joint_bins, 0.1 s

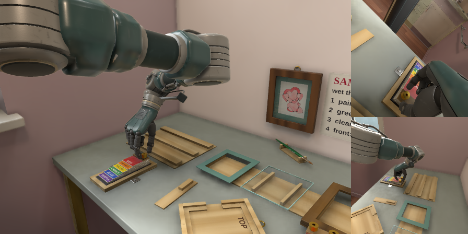R joints 64 58 -83 73 -66 89 57, 454 -315 54, 1 2 -100, -67 74 1, 14, tips 15 27 124, 15 67 125, 6 44 74, -10 40 66, -21 39 60. Torso joints 743. Base. Camera -308 -279 449, 92 -17 -35, -19 -98 -4

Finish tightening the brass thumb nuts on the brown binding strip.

128 128 128 129 128 128 128 35 128 128 128 128 128 128 128 128 128 128 128 128 128 128 128 128 128 128 128
